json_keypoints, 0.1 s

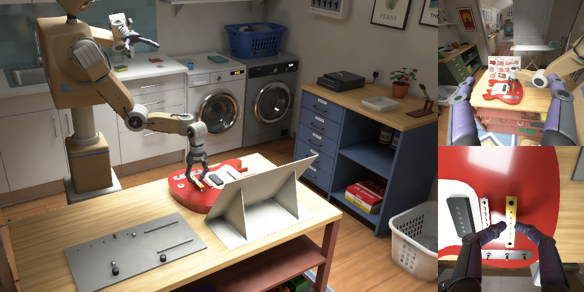R 377 -482 73, 0 0 -100, -100 -8 0, 12, tips 0 -15 144, 0 13 145. L 296 -60 554, 21 -95 -21, -98 -21 0, 126, tips 0 75 146, 0 -74 147. Base. Camera -193 -1805 979, 40 79 -46, 90 -44 3
{"right": {"points": [377.2, -481.5, 193.0, 393.5, -480.6, 73.0, 361.3, -483.1, 73.0], "thumb": [0.0, -15.5, 144.4], "index": [0.0, 13.4, 144.7]}, "left": {"points": [270.9, 55.0, 579.6, 224.3, -75.1, 554.0, 367.1, -44.1, 553.8], "thumb": [0.0, 74.5, 146.0], "index": [0.0, -74.1, 146.5]}, "base": [0.0, 0.0, 0.000]}

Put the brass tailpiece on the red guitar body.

{"right": {"points": [377.4, -481.5, 191.7, 387.6, -481.2, 71.7, 367.7, -482.8, 71.7], "thumb": [0.0, -2.9, 139.2], "index": [0.0, -5.5, 136.3]}, "left": {"points": [271.0, 54.9, 579.5, 224.5, -75.1, 553.8, 367.3, -44.2, 553.9]}, "base": [0.2, 0.0, 0.000]}
